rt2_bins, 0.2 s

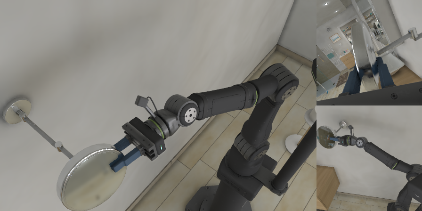R 187 596 1555, 16 99 -1, 96 -15 -25, 32. Camera -120 792 2258, 38 -45 -81, -76 -65 0

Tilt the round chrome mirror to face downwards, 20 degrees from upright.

0 128 128 125 127 98 127 255
